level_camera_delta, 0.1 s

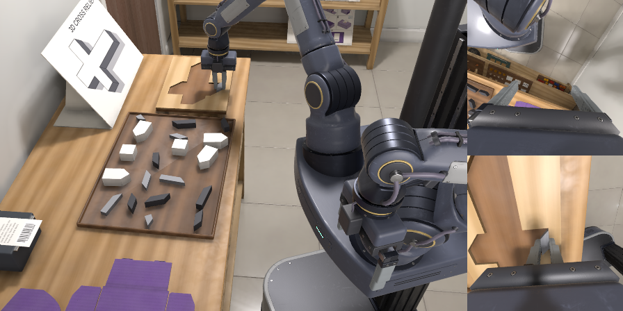R -57 898 1288, 0 100 0, 100 0 -9, 16. L 199 633 434, 0 100 0, 26 0 -97, 110. Base. Camera 930, -1 69 72, 100 1 0

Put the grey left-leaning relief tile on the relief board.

R500501500500500500510 L500500500 B500500500
